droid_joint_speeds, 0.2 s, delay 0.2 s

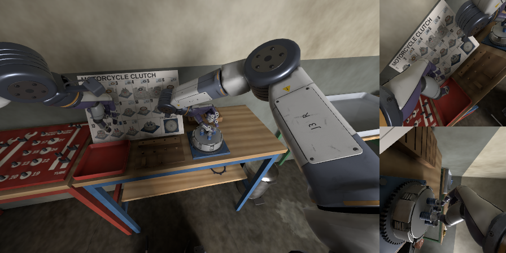R joints 113 5 -131 79 -87 116 -90, 535 -191 933, -53 -55 -64, 66 -74 9, 12, tips 15 28 124, 15 66 126, 6 44 70, -10 41 64, -21 39 58. L joints 119 57 -97 121 84 -73 53, 497 177 1033, 0 0 -100, -97 26 0, 11, tips 15 -28 124, 15 -66 126, 7 -43 74, -10 -40 66, -22 -39 59. Torso joints 585. Base. Camera 133 -15 1305, 75 -13 -65, -18 -98 0

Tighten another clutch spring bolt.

[0.03, 0.01, 0.01, 0.03, 0.01, 0.02, 0.00, 0.90, -0.001, 0.009, 0.000, 0.004, -0.012, -0.005, 0.000, 0.000, 0.000, 0.000, 0.000, 0.000, 0.000, 0.000, 0.000, 0.00, 0.00, 0.00, 0.00, 0.00, 0.00, 0.00, 0.88, 0.000, 0.000, 0.000, 0.000, 0.000, 0.000, 0.000, 0.000, 0.000, 0.000, 0.000, 0.000, 0.000, 0.000, 0.000, 0.000, 0.000, 0.000, 0.00]
